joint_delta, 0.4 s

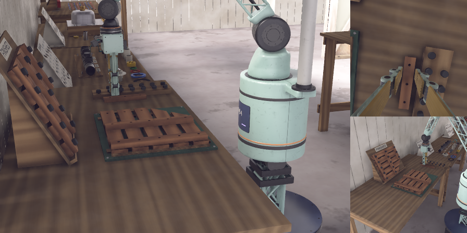R joints 16 35 119 0 25 -17, 657 -183 57, 0 0 -100, 2 -100 0, 39. Torso joints 65. Base. Camera 857 1799 613, -22 -92 -33, -97 23 -1

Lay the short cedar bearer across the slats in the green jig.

R497515485501500502500 B500500500
